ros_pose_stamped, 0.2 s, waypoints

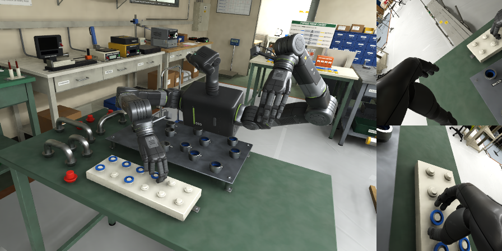R 653 32 897, 0 0 -100, 50 87 0, 43, tips 15 18 125, 24 76 125, 6 76 126, -10 40 66, -21 39 59. L 473 315 1135, 0 0 -100, -100 0 0, 96, tips 15 12 123, 21 -106 124, 4 -106 125, -13 -107 122, -28 -104 102. Base. Camera 1240 398 1411, -83 -37 -43, -44 89 8
right_pose: {position: {x: 0.6534, y: 0.0324, z: 0.8970}, orientation: {x: -0.258, y: -0.966, z: -0.001, w: 0.000}}
right_gripper: {position: 0.0431}
right_thumb: {thumb_x: 0.0146, thumb_y: 0.0176, thumb_z: 0.1245}
right_index: {index_x: 0.0236, index_y: 0.0756, index_z: 0.1254}
right_middle: {middle_x: 0.0062, middle_y: 0.0758, middle_z: 0.1257}
right_ring: {ring_x: -0.0102, ring_y: 0.0398, ring_z: 0.0664}
right_little: {little_x: -0.0212, little_y: 0.0387, little_z: 0.0592}
left_pose: {position: {x: 0.4727, y: 0.3153, z: 1.1349}, orientation: {x: 0.707, y: -0.707, z: 0.001, w: 0.002}}
left_gripper: {position: 0.0960}
left_thumb: {thumb_x: 0.0151, thumb_y: 0.0120, thumb_z: 0.1231}
left_index: {index_x: 0.0211, index_y: -0.1057, index_z: 0.1242}
left_middle: {middle_x: 0.0040, middle_y: -0.1062, middle_z: 0.1253}
left_ring: {ring_x: -0.0125, ring_y: -0.1069, ring_z: 0.1215}
left_little: {little_x: -0.0281, little_y: -0.1044, little_z: 0.1022}
base: {forward: 0.0000, left: 0.0000, turn_left: 0.000}

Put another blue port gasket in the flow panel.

right_pose: {position: {x: 0.6539, y: 0.0322, z: 0.8967}, orientation: {x: -0.258, y: -0.966, z: -0.002, w: 0.000}}
right_gripper: {position: 0.0357}
right_thumb: {thumb_x: 0.0146, thumb_y: 0.0236, thumb_z: 0.1245}
right_index: {index_x: 0.0236, index_y: 0.0701, index_z: 0.1254}
right_middle: {middle_x: 0.0062, middle_y: 0.0693, middle_z: 0.1257}
right_little: {little_x: -0.0209, little_y: 0.0386, little_z: 0.0592}
left_pose: {position: {x: 0.4729, y: 0.3153, z: 1.1347}, orientation: {x: 0.707, y: -0.707, z: 0.000, w: 0.001}}
